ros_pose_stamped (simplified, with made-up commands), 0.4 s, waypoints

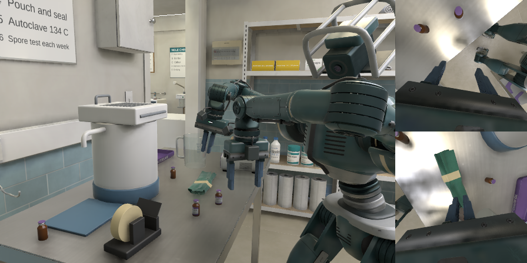R 395 -276 131, 17 -11 -98, 80 -57 20, 11. L 383 25 104, 0 -1 -100, -100 0 0, 70. Base. Camera 724 715 379, -28 -94 -17, -96 28 1
right_pose: {position: {x: 0.3951, y: -0.2757, z: 0.1315}, orientation: {x: 0.884, y: 0.455, z: 0.049, w: 0.090}}
right_gripper: {position: 0.0110}
left_pose: {position: {x: 0.3834, y: 0.0247, z: 0.1037}, orientation: {x: 0.708, y: -0.706, z: 0.003, w: 0.005}}
left_gripper: {position: 0.0695}
base: {forward: 0.0000, left: 0.0000, turn_left: 0.000}

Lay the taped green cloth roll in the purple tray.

right_pose: {position: {x: 0.3933, y: -0.2718, z: 0.0531}, orientation: {x: 0.863, y: 0.498, z: 0.043, w: 0.072}}
right_gripper: {position: 0.0440}
left_pose: {position: {x: 0.3836, y: 0.0242, z: 0.1035}, orientation: {x: 0.708, y: -0.706, z: 0.002, w: 0.005}}
base: {forward: 0.0001, left: 0.0000, turn_left: 0.000}
